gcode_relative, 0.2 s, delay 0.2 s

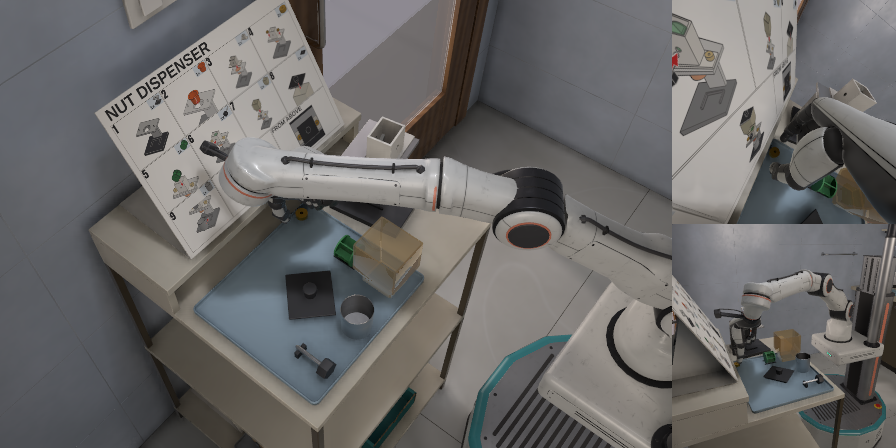R 714 256 62, 10 0 -99, 1 -100 0, 23, tips 21 37 176, 25 105 179, 2 59 102, -15 57 94, -30 56 85. Camera 114 838 1138, 38 -45 -81, -76 -65 0

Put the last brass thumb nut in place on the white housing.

G91 G1 X0.0 Y0.0 Z-0.4 A0.0 B0.0 C0.0 S8.9
M100 (thumb) 0.6 2.2 -0.5
M100 (index) 0.6 -1.8 -0.5
M100 (middle) 0.7 -1.4 -5.0
M100 (ring) 0.0 0.0 -2.3
M100 (little) 0.3 1.1 -2.1
